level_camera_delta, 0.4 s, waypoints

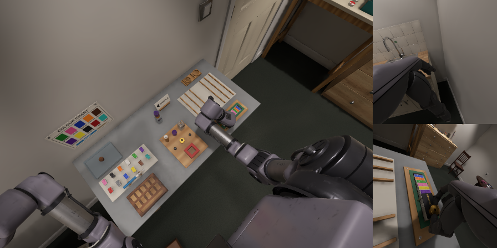R 213 857 346, 0 100 0, 100 0 1, 11, tips 13 27 108, 22 61 110, 5 45 62, -12 43 56, -28 40 51. L -526 552 -87, -38 91 18, 61 10 79, 96, tips 15 12 123, 26 -105 124, 5 -106 125, -16 -106 122, -40 -102 103. Base. Camera 887, 0 93 36, 100 0 0

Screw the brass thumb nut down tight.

R501500502500487500505t500496500i500504500m500500501r500499500l500500500 L500500500 B500500500
